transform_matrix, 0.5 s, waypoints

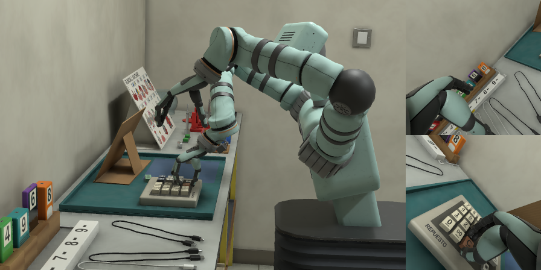R 471 -57 55, 3 0 -100, 100 5 3, 23, tips 13 21 104, 17 57 105, 4 57 106. L 439 350 316, 0 0 -100, -100 0 0, 81, tips 13 10 103, 18 -89 104, 3 -90 105. Base. Camera 269 1816 616, 8 -97 -22, -100 -9 3
right matrix: -0.050 0.998 0.028 0.471 0.999 0.050 0.001 -0.057 0.000 0.028 -1.000 0.055; gripper: 0.023; thumb: 0.013 0.021 0.104; index: 0.017 0.057 0.105; middle: 0.004 0.057 0.106
left matrix: 0.001 -1.000 -0.002 0.439 -1.000 -0.001 -0.002 0.350 0.002 0.002 -1.000 0.316; gripper: 0.081; thumb: 0.013 0.010 0.103; index: 0.018 -0.089 0.104; middle: 0.003 -0.090 0.105
base: 0.000 0.000 0.000

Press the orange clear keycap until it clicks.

right matrix: -0.049 0.994 0.099 0.489 0.999 0.049 0.001 -0.058 -0.004 0.099 -0.995 0.063; gripper: 0.027; index: 0.017 0.059 0.105; middle: 0.004 0.059 0.106
